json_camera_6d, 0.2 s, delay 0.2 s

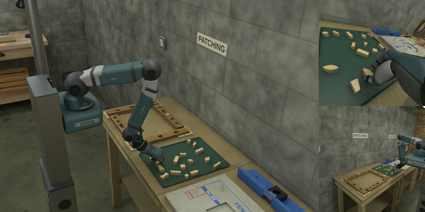R -7 293 1725, 15 68 72, 91 19 -37, 8, tips 15 30 124, 15 63 126, 6 44 68. Base. Camera 1073, 0 -89 -46
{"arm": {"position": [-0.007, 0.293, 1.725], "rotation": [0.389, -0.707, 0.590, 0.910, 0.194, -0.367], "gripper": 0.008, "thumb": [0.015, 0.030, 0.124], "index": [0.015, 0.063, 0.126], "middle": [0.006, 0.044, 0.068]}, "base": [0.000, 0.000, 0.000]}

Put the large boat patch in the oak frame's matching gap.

{"arm": {"position": [-0.007, 0.293, 1.726], "rotation": [0.270, -0.637, 0.722, 0.961, 0.127, -0.247], "gripper": 0.000, "thumb": [0.016, 0.035, 0.123], "index": [0.016, 0.058, 0.125], "middle": [0.006, 0.044, 0.068]}, "base": [0.000, 0.000, 0.001]}
